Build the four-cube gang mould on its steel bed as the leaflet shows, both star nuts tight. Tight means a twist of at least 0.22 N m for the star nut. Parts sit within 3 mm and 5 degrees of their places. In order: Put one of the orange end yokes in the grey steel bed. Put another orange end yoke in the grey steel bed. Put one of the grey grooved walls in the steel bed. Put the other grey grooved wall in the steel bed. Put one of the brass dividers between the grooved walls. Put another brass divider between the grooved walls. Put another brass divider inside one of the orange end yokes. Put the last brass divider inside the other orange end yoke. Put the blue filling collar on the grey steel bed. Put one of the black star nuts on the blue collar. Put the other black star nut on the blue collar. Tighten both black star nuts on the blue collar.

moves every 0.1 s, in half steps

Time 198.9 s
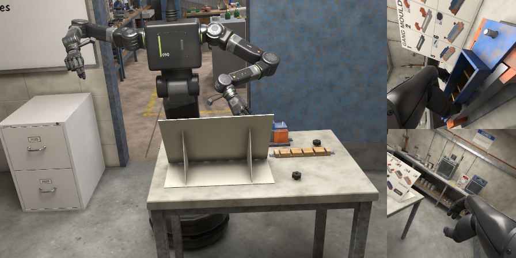C525 R362610659525589462514458410026t514526625i523568626m506567625r490540566l479539559e332572775 L548673636559580498503500600053t515487624i524419625m506419626r490457556l478458551e584623708

hold
hold
hold
L500498500t498478496i499510499m500511497
Lt499493500i500503500m500504500
Lt500501500i500499500m500499500
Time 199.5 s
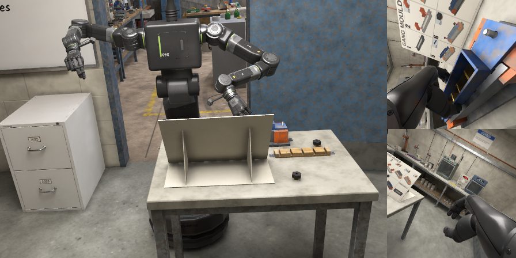C525 R362610659525589462514458410026t514526625i523568626m506567625r490540566l479539559e332572775 L548673636559580498503501600055t515488625i524418626m507418626r490457556l478458551e584623708

L499496502503500499500t500501500i500499500m500499500
Lt500501500i500498500m500498500
L500500500t500502500i500498500m500498500
Lt500506500i500495500m500495500r500501502l500501501
Lt500507500i500493500m500493500r500503503
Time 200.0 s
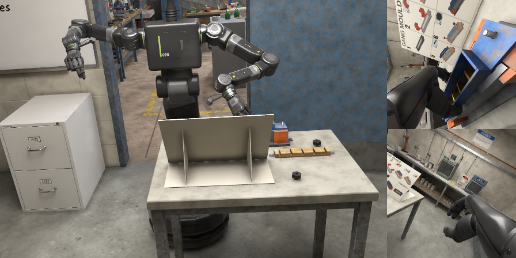C525 R362610660525589462514458410026t514526625i523568626m506567625r490540566l479539559e332572775 L548673636560580499503499600065t515493625i524413626m507413626r490458557l478459551e583623707

Li500496500m500496500r500501505l501502505
Lt500502500r500501504l501501504
L502498501l501502504
L502484501r500500502l501501503e505488496
L501470498t500499500r500500502
